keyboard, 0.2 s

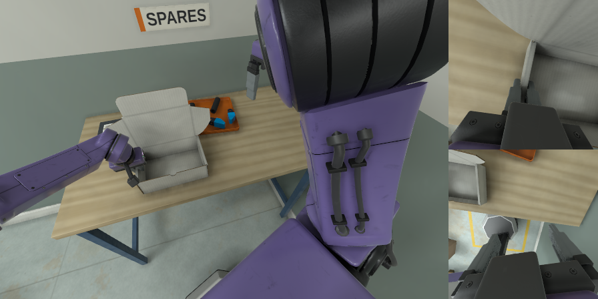R 116 272 463, 0 100 0, 80 0 60, 94. L -317 543 378, -11 94 33, 94 0 33, 13. Base. Head -37 49. Camera 609, 0 76 65, 100 0 0

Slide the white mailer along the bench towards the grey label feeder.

L> a14 s5 x3
